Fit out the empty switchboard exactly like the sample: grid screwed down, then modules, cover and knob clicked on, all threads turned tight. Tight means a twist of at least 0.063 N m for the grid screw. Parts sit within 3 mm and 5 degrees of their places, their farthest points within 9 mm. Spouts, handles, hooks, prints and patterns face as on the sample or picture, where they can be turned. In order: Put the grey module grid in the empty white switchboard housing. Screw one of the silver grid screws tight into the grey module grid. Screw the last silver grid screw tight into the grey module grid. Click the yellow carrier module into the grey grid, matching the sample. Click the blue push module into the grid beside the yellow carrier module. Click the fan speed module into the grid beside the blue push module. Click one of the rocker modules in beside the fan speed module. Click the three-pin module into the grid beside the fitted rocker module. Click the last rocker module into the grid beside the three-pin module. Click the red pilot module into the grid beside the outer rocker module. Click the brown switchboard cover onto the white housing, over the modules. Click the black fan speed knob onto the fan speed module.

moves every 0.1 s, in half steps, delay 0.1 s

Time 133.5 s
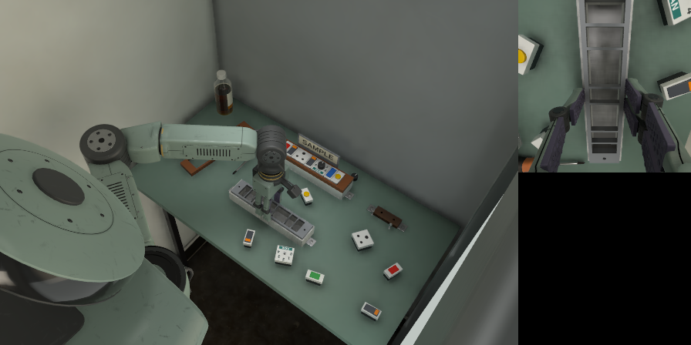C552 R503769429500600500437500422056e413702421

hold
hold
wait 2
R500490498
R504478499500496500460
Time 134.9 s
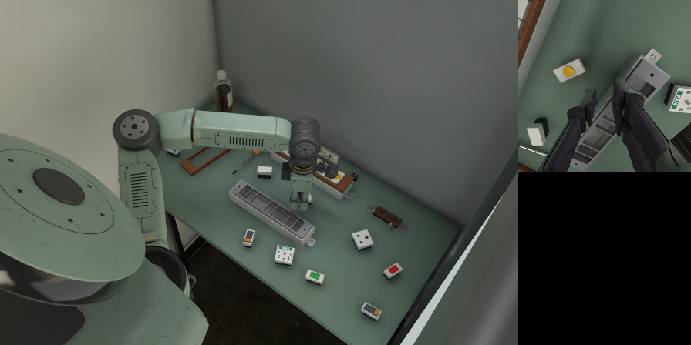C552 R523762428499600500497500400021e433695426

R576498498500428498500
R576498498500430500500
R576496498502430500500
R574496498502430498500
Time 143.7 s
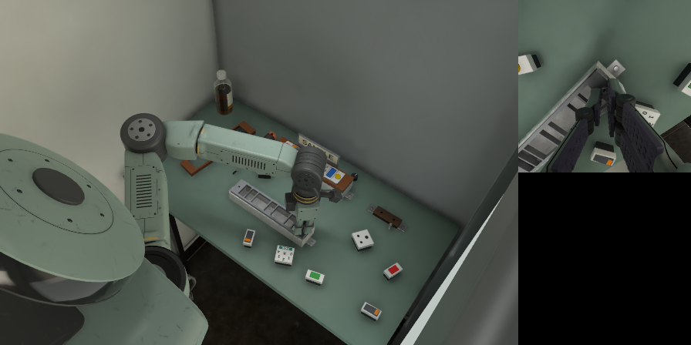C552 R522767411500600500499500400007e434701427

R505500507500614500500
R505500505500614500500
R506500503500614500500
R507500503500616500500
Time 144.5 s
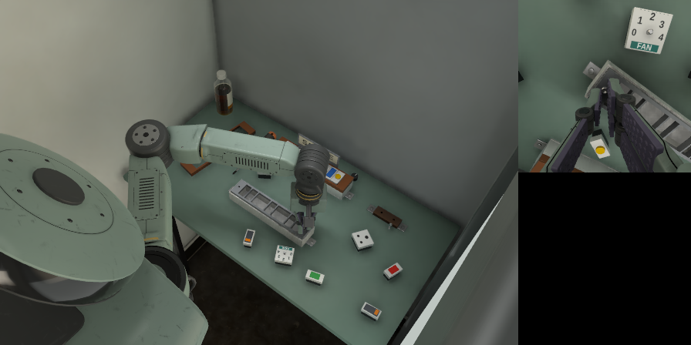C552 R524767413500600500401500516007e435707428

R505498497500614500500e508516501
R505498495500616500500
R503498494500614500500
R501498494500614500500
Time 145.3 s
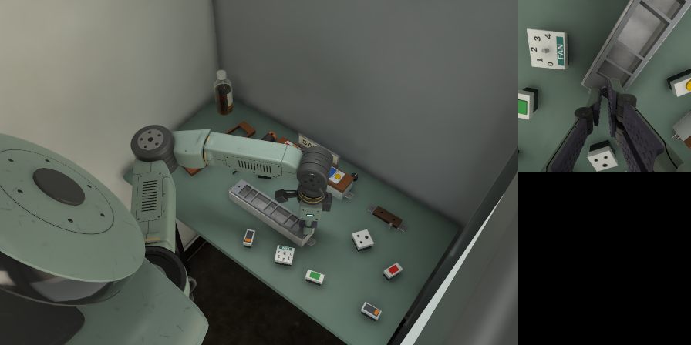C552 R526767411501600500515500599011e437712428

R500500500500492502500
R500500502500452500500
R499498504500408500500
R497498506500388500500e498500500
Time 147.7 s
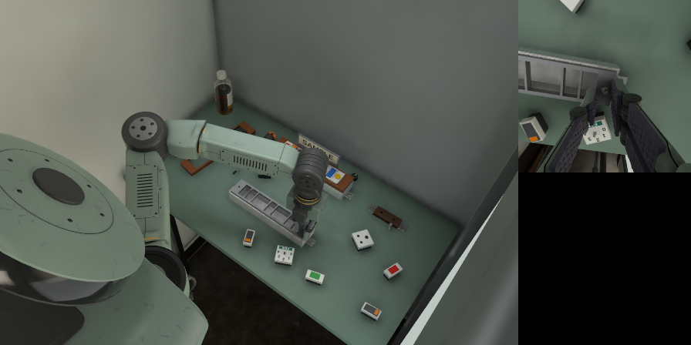C552 R524767410500600500596500471017e435698427

R506500499500386500500
R506500501500384500500
R506502503500388498500
R504502503500406500500
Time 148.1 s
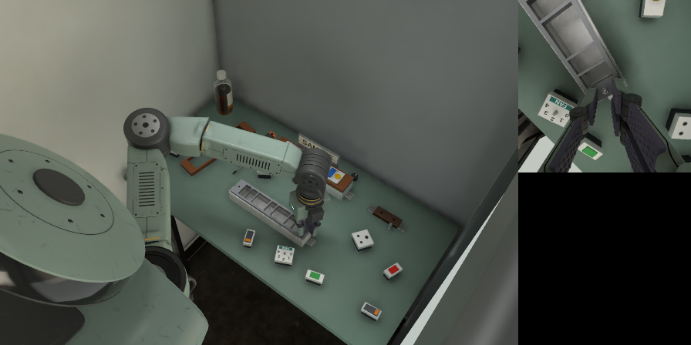C552 R525767410500600500584500553017e437694426

R504502503500422500500e506492499
R503500505500432500483e505476495
R501500504500452500500e504460491
R500500502500480500500
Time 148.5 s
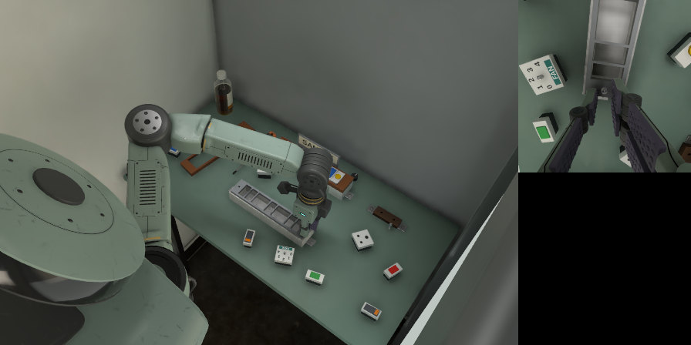C552 R526767411500600500542500591014e438688425

R500500500
hold
hold
hold
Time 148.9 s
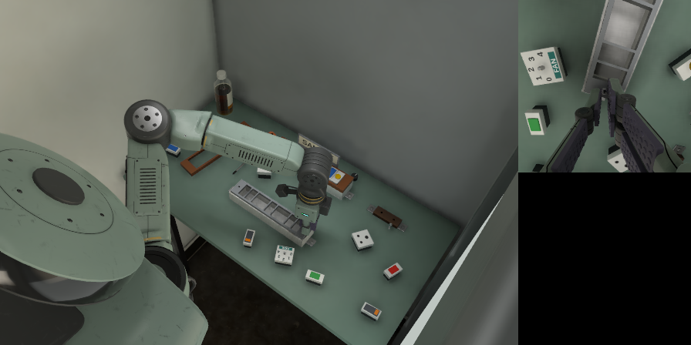C552 R526767411500600500537500593007e438688425

hold
hold
hold
R498500498500550498500
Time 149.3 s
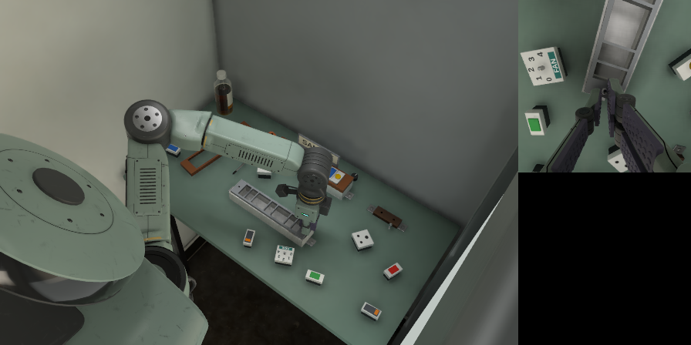C552 R526767411500600500537500593007e438688425

R497500495500598498500
R497500495500614500500
R496500497500616500500
R494498499500616500500
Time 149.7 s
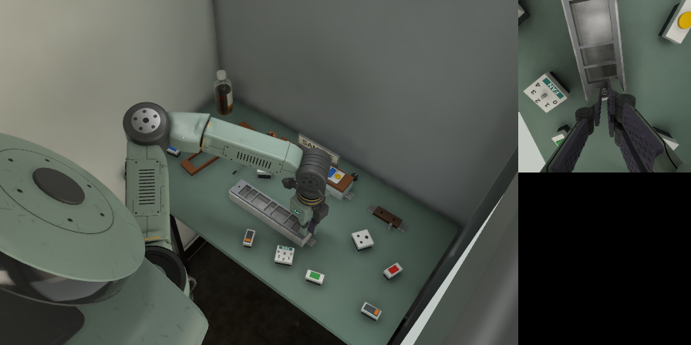C552 R525767410500600500588500548007e437692426

R494498499500616500500
R494498501500616500500
R494498501500616500500e491528504
R495498503500612500500
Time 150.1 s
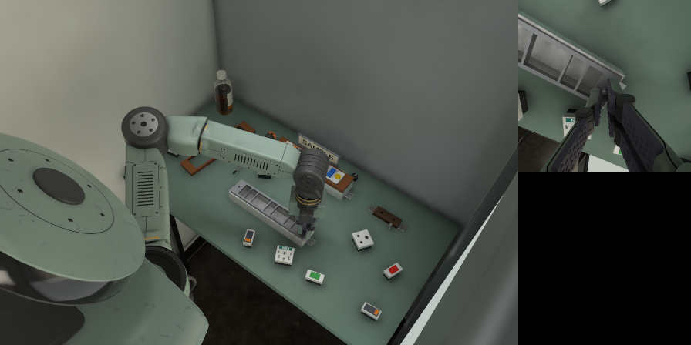C552 R524767410500600500596500473007e435695426

R495498503500616500500
R497498506500616500500
R497498506500616500500
R499498506500616500500
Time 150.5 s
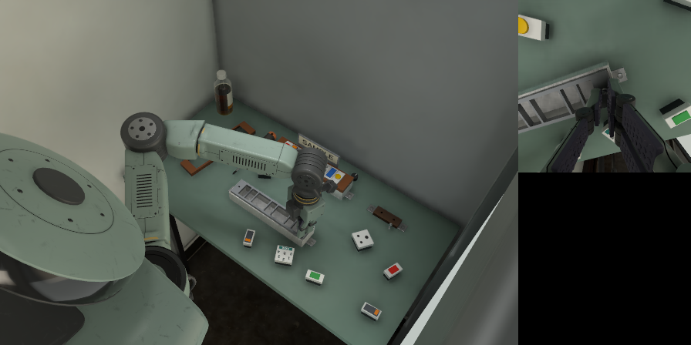C552 R523767411500600500533500406007e434701427

R499498506500616500500
R501498506500614500500
R503498507500614500500
R503498505500616500500
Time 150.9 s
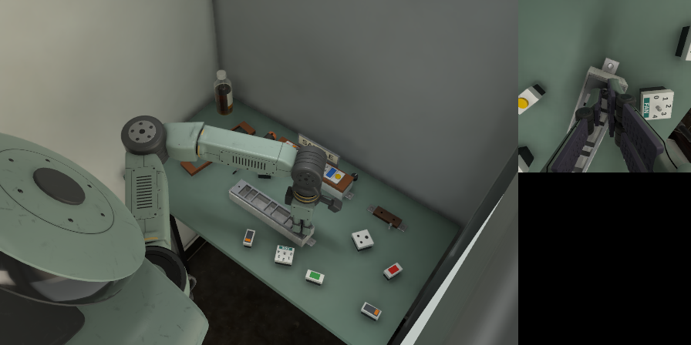C552 R523767412500600500449500414007e434703427

R505498505500616500500
R506498503500616500500
R506498503500614498500e506516501
R506498501500616498500
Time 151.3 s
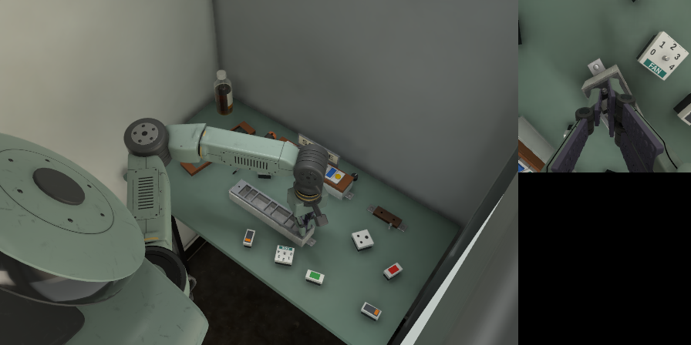C552 R524767413499600500401499484007e435706428

R506498499500614500500
R506498499500614500500
R505498497500614498500
R505498497500614498500
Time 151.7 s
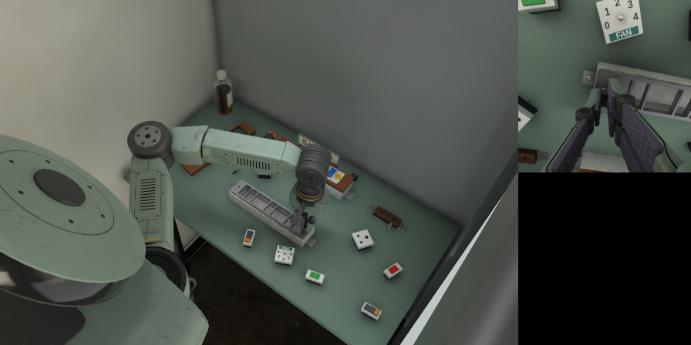C552 R525767412500600500424500565007e436708428

R503498494500616500500
R503498494500616500500
R501496496500602500510e504512501
R500496498500558500500
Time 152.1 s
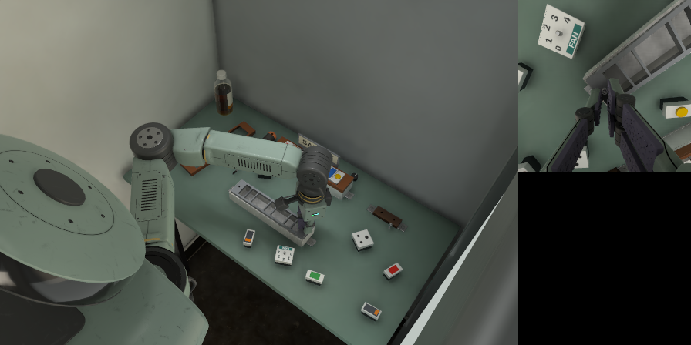C552 R526767411500600500499500600007e437710428

hold
R500502498500502500500
R500502500500492500500
R500500502500452500500
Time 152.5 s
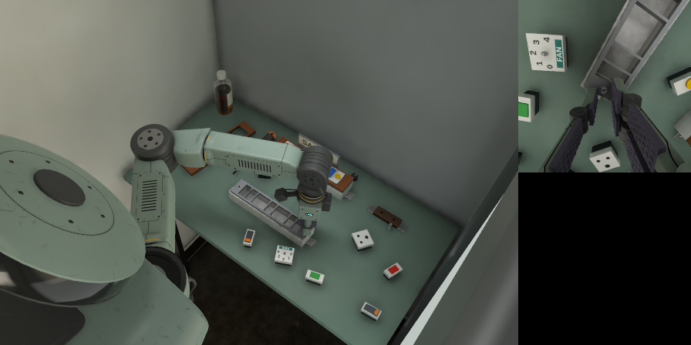C552 R526767411500600500515500599017e437711428

R499498506500408500500e498496500
R499498506500388500500
R497500506500384500500
R495500505500386500500
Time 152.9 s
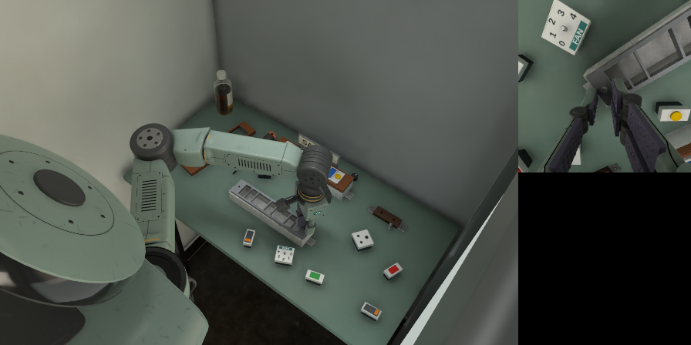C552 R526767412500600500460500592017e437710428

R495500503500384500500e496496499
R496500501500386500500
R494500501500384500500
R494500501500386500500
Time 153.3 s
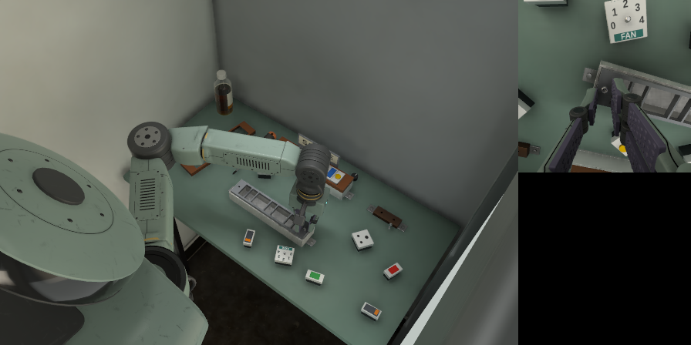C552 R525767413500600500402500519017e435708428

R494500499500386500500
R494500497500388500500
R494500497500384500500e492494499
R494500497500386500500
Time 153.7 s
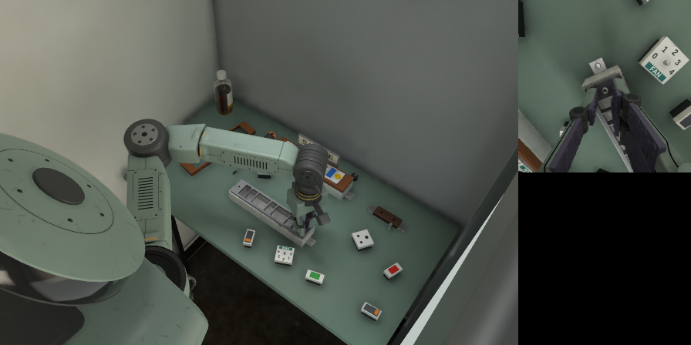C552 R523767413500600500416500446017e434705428

R497500495500388500500
R499500494500386500500
R499500494500386500500
R501500494500386500500e504490499
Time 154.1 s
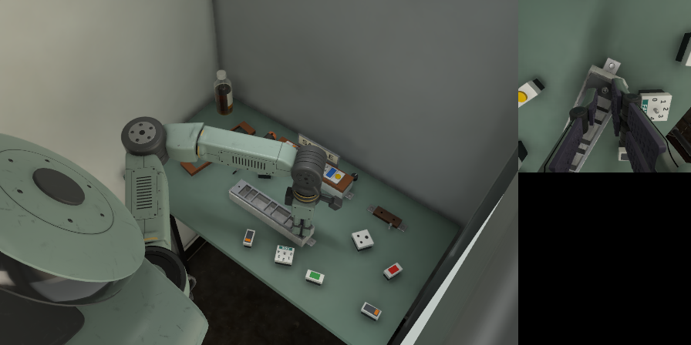C552 R523767412500600500486500401017e434703427

R503500494500384500500
R503500494500386500500
R503500494502388500500
R505500495500384500500
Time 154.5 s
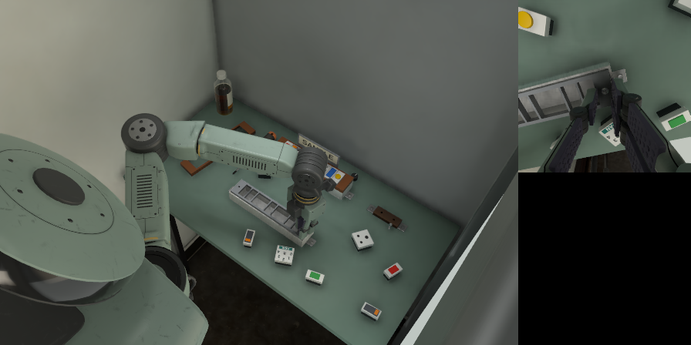C552 R523767410500600500574500433017e435699427

R507500497500384500500e506488499
R506500501500388500500
R506502501500388500500
R506502501500384500500
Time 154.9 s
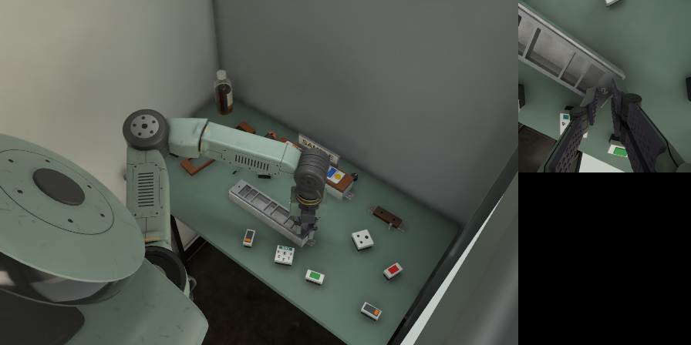C552 R524767410500600500599500513017e436695426

R506500503500388500500
R504502503500402500500
R503502505500410500500
R501502504500428500483e505470493
